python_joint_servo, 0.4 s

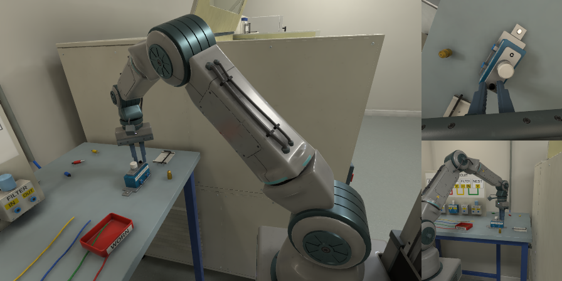R joints 15 39 -23 82 16 62 18, 573 -282 69, 0 0 -100, 85 53 0, 16. Torso joints 501. Base. Camera 184 312 453, 20 -87 -44, -98 -20 -5
arm.servo_j([0.253, 0.686, -0.394, 1.426, 0.284, 1.085, 0.309])
arm.gripper.move(0.016)
torso.move(0.501)
base.move(0.000, 0.000, 0.000)

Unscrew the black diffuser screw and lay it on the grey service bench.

arm.servo_j([0.121, 0.729, -0.611, 1.433, 0.442, 1.115, 1.061])
